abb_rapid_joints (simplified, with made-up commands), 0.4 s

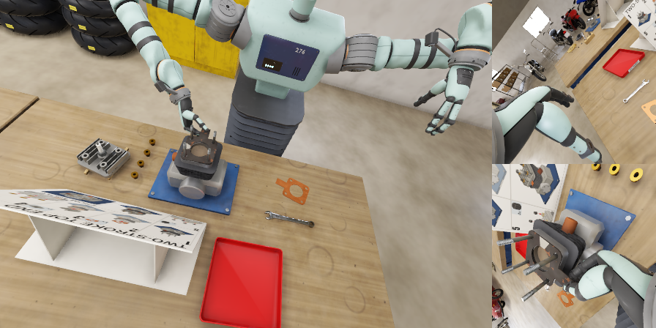R joints 78 103 -100 139 -29 -1 -93, 408 -197 173, 42 91 5, 25 -6 -97, 0, tips 14 34 104, 17 44 104, 5 41 104. L joints 136 112 -89 127 -111 100 -167, 391 329 397, 0 0 -100, -100 0 0, 81, tips 13 10 103, 18 -89 104, 3 -90 105. Torso joints 210. Base. Camera 868 -106 665, -60 8 -79, -14 97 20
T_ROB_R: MoveAbsJ [78.0,102.7,-99.8,138.6,-28.8,-0.9,-92.7], v10, fine, tool0;
T_ROB_R: g_MoveTo 0.0;
T_ROB_R: Set_thumb [14.0,34.4,103.5];
T_ROB_R: Set_index [17.2,44.0,104.2];
T_ROB_R: Set_middle [5.3,41.3,103.5];
T_ROB_L: MoveAbsJ [135.9,112.0,-88.7,126.8,-111.1,100.2,-166.9], v10, fine, tool0;
T_ROB_L: g_MoveTo 80.6;
T_ROB_L: Set_thumb [12.7,10.3,103.3];
T_ROB_L: Set_index [17.8,-89.0,104.3];
T_ROB_L: Set_middle [3.4,-89.5,105.2];
Set_torso [210.2];
Set_base [0.0,0.0,0.0];

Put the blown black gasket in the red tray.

T_ROB_R: MoveAbsJ [86.2,104.5,-106.2,139.8,-28.7,-0.1,-92.3], v100, fine, tool0;
T_ROB_R: Set_thumb [15.2,62.5,87.5];
T_ROB_R: Set_index [16.4,29.2,96.6];
T_ROB_R: Set_middle [3.8,29.4,95.2];
